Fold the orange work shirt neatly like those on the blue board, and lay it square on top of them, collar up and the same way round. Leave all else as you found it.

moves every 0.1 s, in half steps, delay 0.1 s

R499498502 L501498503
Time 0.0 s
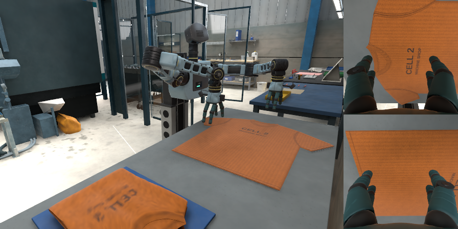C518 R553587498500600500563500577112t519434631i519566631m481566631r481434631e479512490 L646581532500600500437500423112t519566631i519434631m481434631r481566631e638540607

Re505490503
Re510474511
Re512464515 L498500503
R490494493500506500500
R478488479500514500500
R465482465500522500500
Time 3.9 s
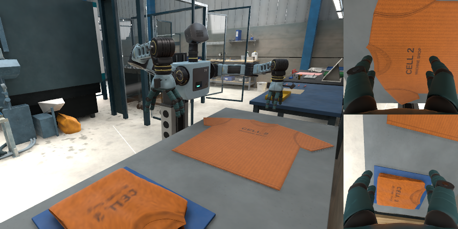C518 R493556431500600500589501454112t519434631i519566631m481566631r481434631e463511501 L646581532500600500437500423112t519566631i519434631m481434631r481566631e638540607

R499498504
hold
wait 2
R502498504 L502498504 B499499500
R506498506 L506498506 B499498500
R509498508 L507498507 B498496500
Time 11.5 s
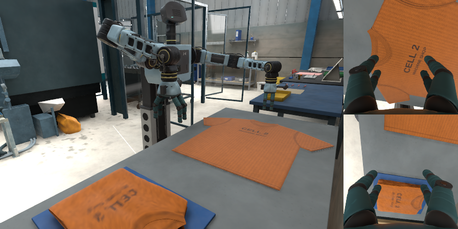C518 R499564438499600500587501451093t519444633i519553634m481553634r481447634e438485479 L641585541500600500460500408093t519556633i519447633m481447633r481553633e608525611

R525544538501506498500t500507501i500490501m500490501r500510501 L473520552499458502500t500498500i500503500m500503500r500497500
R527546539501506498500t500499499i500503498m500503498r500497498 L472522554501456503500t500490500i500516500m500516500r500484500
R529550540498506499500t500507500i500490500m500490500r500510500e532496488 L471524555501454503500t500502499i500496498m500496498r500504498
R529552540498506499500t500500498i500503498m500503498r500497498e538496486 L470526557502454501500t500491500i500512499m500512499r500488499
R529554540500506500500t500504500i500493500m500493500r500507500e541498484 L470528557500454500500t500505498i500489497m500489497r500511497
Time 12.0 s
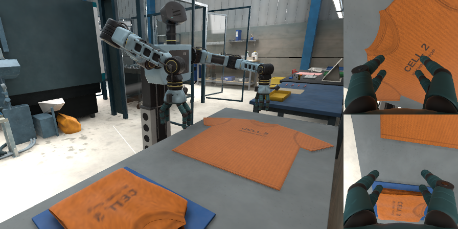C518 R504573445499600500585501447084t519448632i519549633m481549633r481451633e442486477 L636589551500600500489500401071t519547633i519459634m481459634r481541634e609528623

R529556540501506498500t500514499i500479498m500479498r500521498e544504484 L470532557500452500500i500492498m500492498r500508498
R530558541501506498500t500503500i500496500m500496500r500504500 L470532557499452502500t500505498i500490498m500490498r500510498
R530558541499506497500t500509500i500489499m500489499r500511499 L470534557501452503500i500497499m500497499r500503499
R529560540499506497500t500494499i500512499m500512499r500488499 L470534557501454503500t500493501i500510500m500510500r500490500
R527560539499506497500t500497499i500508499m500508499r500492499 L471534555502454501500t500496501i500503500m500503500r500497500
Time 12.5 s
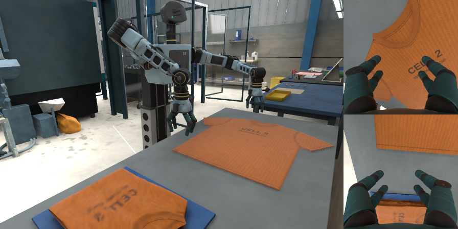C518 R510584452499600500583501444064t519457632i519537632m481537632r481463632e452486473 L631595561501600500519500402083t519550631i519452631m481452631r481548631e608529636

R526560536499506497500 L472536554500456500500t500489500i500514500m500514500r500486500
R526558536t500501500i500502499m500502499r500498499 L472536551500458500500t500498500i500499500m500499500r500501500
R525556535500504500500t500501500 L473534549500460500500t500495499i500509499m500509499r500491499
R525554535500506500500t500501500i500499500m500499500r500501500 L474534547502460501500t500501499i500497499m500497499r500503499
R522552531t500507500i500490500m500490500r500510500 L476532544499462502500t500501500
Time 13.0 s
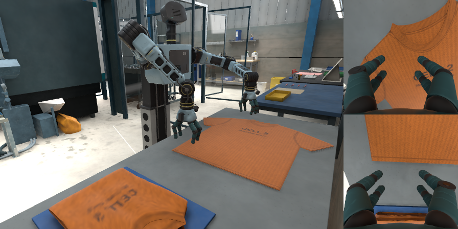C518 R516597460499600500580500440072t519456631i519544631m481544631r481456631e463488471 L625603573501600500551500414065t519542631i519460632m481460632r481540632e605531646

R521550530499504497500t500503500i500497500m500497500r500503500 L477532542499466502500t500501500i500497500m500497500r500503500
R519546526499504497500t500509499i500487499m500487499r500513499 L479528539500468500500t500499500
R517542525t500500501i500501500m500501500r500499500 L480526537500472500500t500499500i500502500m500502500r500498500
R516538523501504498500t500499500 L482522531500474500500t500496500i500508500m500508500r500492500
R513534520 L484520528500478500500t500499500i500501500m500501500r500499500
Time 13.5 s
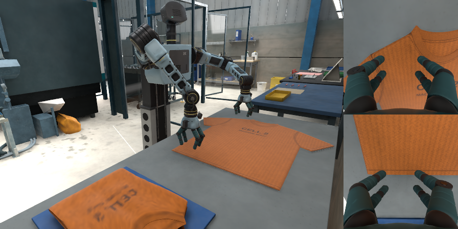C518 R521607466499600499578500438056t519463631i519535631m481535631r481465631e474492469 L620609581501600500570500429066t519541631i519459631m481459631r481541631e602531652

R510522514 L488514518500484500500
Li500497500m500497500r500503500
R499504504
hold
hold
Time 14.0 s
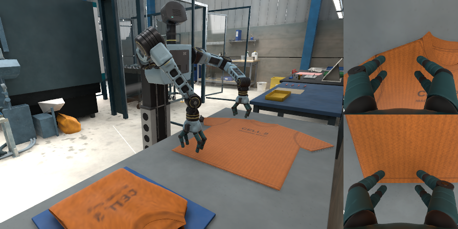C518 R523612468500600500578500437064t519460631i519540631m481540631r481460631e478495469 L618612585501600500577499437063t519540631i519461631m481461631r481539631e601531655

hold
hold
hold
R497498498 L497498501
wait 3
L499498502
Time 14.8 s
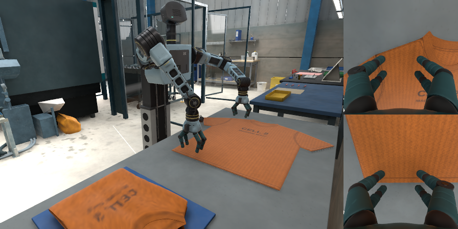C518 R523612468500600500578500437064t519460631i519540631m481540631r481460631e478495469 L618612585501600500577499437063t519540631i519461631m481461631r481539631e601531655

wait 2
R503512502 L499512497
R506524502500502500500 L502524494501500503500
R506532502e531520501 L502532494
R503532502e537512505 L501532496
R499526502e539504509 L498526499
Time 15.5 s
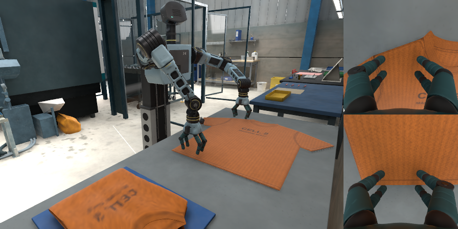C518 R523614468500600500577500437064t519460631i519540631m481540631r481460631e480497469 L619614584500600500577500437063t519540631i519461631m481461631r481539631e602532653

R497518501e540498512 L497520501
R496510502e529496510 L499514502
R497506501 L500510500
hold
L497502501
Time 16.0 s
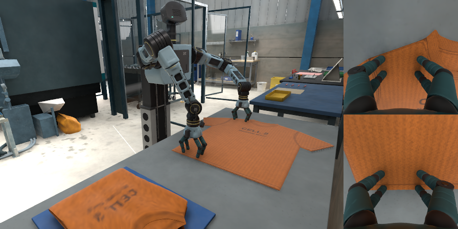C518 R524619468500600500577500436064t519460631i519540631m481540631r481460631e487497471 L619619584499600500577501437064t519540631i519461631m481461631r481539631e602534652

hold
hold
hold
L497502501
R496500502 L497504501
hold
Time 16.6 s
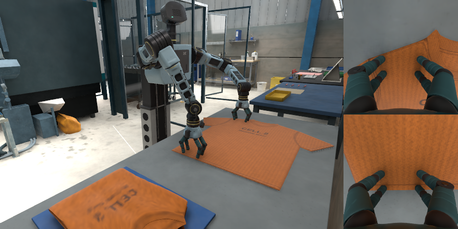C518 R524619468500600500577500436064t519460631i519540631m481540631r481460631e487497471 L619620584499600500577501437064t519540631i519461631m481461631r481540631e602534652

hold
Lm500499500
hold
Lt500499500
Lr500501500
L499502502
Lt500499501m500499500
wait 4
R502484501e482496495
R503464499e462490492 Lr500501501
R503438499e436482489 Lm500499501
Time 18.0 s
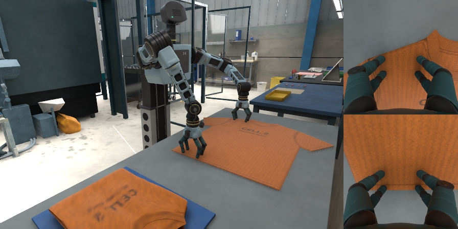C518 R523619468500600500577500436064t519460631i519540631m481540631r481460631e487497471 L619620584500600500577500437063t519540632i519460631m481460631r481540631e602534652

R501422498e431474493
R501416498e436466499 Lt500500499r500501500
R500422500e452464504 Lm500499500
R500444500
R499470502
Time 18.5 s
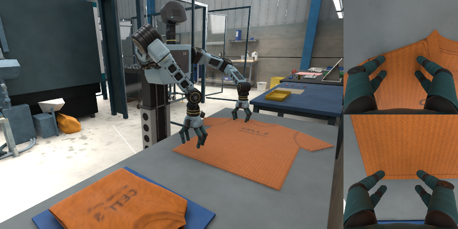C518 R524605467500600500577500436064t519460631i519540631m481540631r481460631e474491470 L619620584500600500577500437063t519540631i519460631m481460632r481540631e602534652

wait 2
R499498502
Lt500500501
hold
R497498501500502500500 Lm500498499
R490494493500510500500
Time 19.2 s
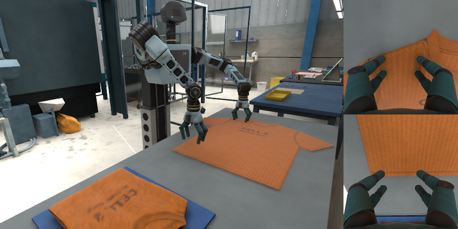C518 R524601468500600500577500436064t519460631i519540631m481540631r481460631e473489470 L619620584499600500577500437063t519540631i519460631m481460631r481540631e602534652

R478486483500526500500
R460476469502546501500 Lm500499500r500501499
R444466461506570502500
R427460462512592503500
R419458474521612501500e386510509 Lr500501500
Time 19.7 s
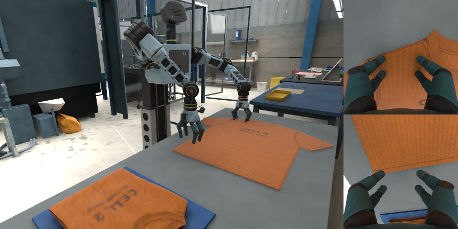C518 R519598463500600501562501421064t519460631i519540631m481540631r481460631e466488471 L619620584500600500577500437063t519540631i519460631m481459631r481540631e602534652

R420462495531626504500e371528514
R430468526546636503500e368550519 Lm500501500
R452474559562638504500e372574524 Lt500501499
R475482579569618504500e388596525
R485500567552566498500e414604522 Lm500500501r500500501
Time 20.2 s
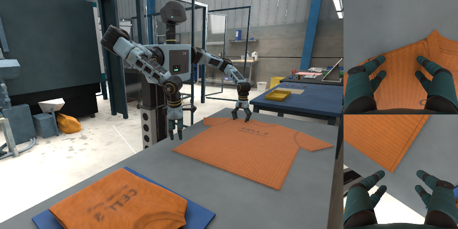C518 R504590464509597522481524405064t519460631i519540631m481540631r481460631e440494474 L619620584500600500577500437064t519540631i519460631m481459631r481541631e602534652

R485524538522504493500e444602516
R488544514495458485500e467598510 Lm500500501
R501556506480430482500e486600503
R518556505474418481500e509596497 Lt500499501
R537552505470412483500e528588490
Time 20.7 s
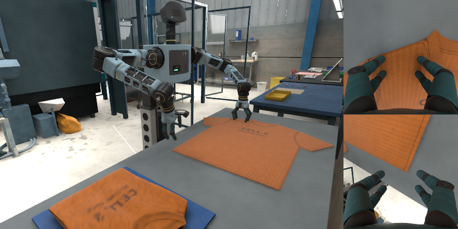C518 R502595471516591537474540412064t519460631i519540631m481540631r481460631e428513477 L619620584499600500577500437064t519541630i519460631m481460631r481541631e602534652

R552544505467408485500e544574484
R562534504465408487500e557556478 Lm500501500
R567522501465412491500e563544477
R565510495466418494500e566530476 Lm500501499
R561502490466426497500e565520478
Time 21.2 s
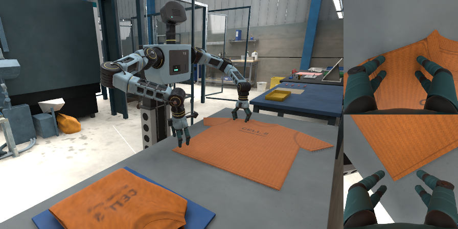C518 R511604472506597524536520409064t519460631i519540631m481540631r481460631e436528474 L619620584500600500577500437063t519540631i519460631m481460632r481540631e602534652

R555496488468434498500e558510481
R546492487471446500500e551502483
R537492488476458501500e539500487
R525492490483470501500e530498491 Lr500500499
hold
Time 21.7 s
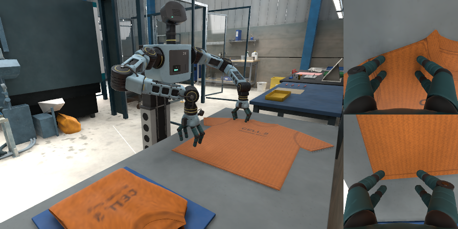C518 R522604469500600505572503431064t519460631i519540631m481540631r481460631e447531470 L619620584500600500577500437063t519540631i519460631m481460631r481540631e602534652

hold
Lm500500501
hold
Lr500500501
hold
R499502502
R499514502 Lt500500499
